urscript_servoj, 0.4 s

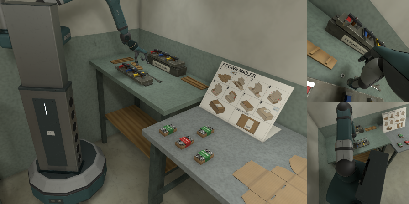R joints 68 58 102 -20 -2, 293 -533 923, 0 -4 -100, 40 -92 3, 40, tips 16 16 124, 15 98 126, 7 44 73. Torso joints 820. Base. Camera -1338 -636 1536, 87 0 -50, 3 -100 4
servoj([1.1837, 1.0165, 1.7863, -0.3408, -0.0274])
rq_move(150)
set_thumb([0.016, 0.016, 0.124])
set_index([0.015, 0.098, 0.126])
set_middle([0.007, 0.044, 0.073])
set_torso([0.820])
set_base([0.000, 0.000, 0.0000])

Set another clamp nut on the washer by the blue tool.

servoj([1.1846, 1.0659, 1.7579, -0.3634, -0.0274])
rq_move(160)
set_thumb([0.016, 0.018, 0.124])
set_index([0.015, 0.096, 0.125])
set_middle([0.006, 0.044, 0.074])
set_base([0.000, 0.000, -0.0002])
